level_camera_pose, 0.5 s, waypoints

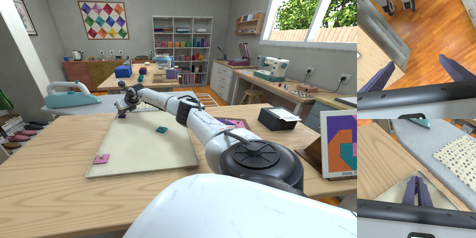R -336 386 744, -57 67 47, 64 0 77, 9. L -460 55 -101, 0 100 0, -37 0 -93, 128. Base. Head -68 30. Camera 417, 0 50 87, 100 0 0
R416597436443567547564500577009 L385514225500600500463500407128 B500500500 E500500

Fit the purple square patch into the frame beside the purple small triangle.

R419590435445567550567500574007
